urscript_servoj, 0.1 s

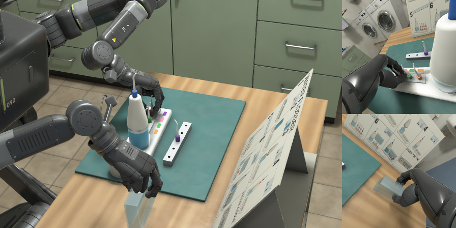R joints 114 44 -91 95 -104 69 -136, 602 -180 108, 0 0 -100, 98 19 0, 28, tips 15 23 124, 24 66 125, 6 67 125, -10 43 56, -22 42 51. L joints 122 36 -105 133 65 -103 138, 444 149 60, 20 -5 -98, -75 -65 -12, 3, tips 15 -38 124, 24 -56 125, 6 -57 125, -10 -43 56, -22 -41 51. Torso joints 181. Base. Camera 1083 -901 954, -39 70 -60, 89 45 -4
servoj([1.9815, 0.7696, -1.5959, 1.6632, -1.8195, 1.2104, -2.3767]) # right
rq_move(180) # right
set_thumb([0.015, 0.023, 0.124]) # right
set_index([0.024, 0.066, 0.125]) # right
set_middle([0.006, 0.067, 0.125]) # right
set_ring([-0.010, 0.043, 0.056]) # right
set_little([-0.022, 0.042, 0.051]) # right
servoj([2.1291, 0.6213, -1.8356, 2.3273, 1.1415, -1.7909, 2.4045]) # left
rq_move(246) # left
set_thumb([0.015, -0.038, 0.124]) # left
set_index([0.024, -0.056, 0.125]) # left
set_middle([0.006, -0.057, 0.125]) # left
set_ring([-0.010, -0.043, 0.056]) # left
set_little([-0.022, -0.041, 0.051]) # left
set_torso([0.181])
set_base([0.000, 0.000, 0.0000])

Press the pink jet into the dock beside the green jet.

servoj([1.9822, 0.7681, -1.5953, 1.6604, -1.8183, 1.2111, -2.3783]) # right
rq_move(220) # right
set_thumb([0.016, 0.038, 0.121]) # right
set_index([0.023, 0.060, 0.124]) # right
set_middle([0.006, 0.059, 0.123]) # right
servoj([2.1094, 0.6179, -1.8513, 2.3284, 1.1209, -1.7843, 2.4139]) # left
rq_move(255) # left
set_thumb([0.017, -0.059, 0.115]) # left
set_index([0.021, -0.045, 0.121]) # left
set_middle([0.005, -0.045, 0.120]) # left
set_little([-0.021, -0.041, 0.051]) # left
set_base([0.000, 0.000, -0.0005])
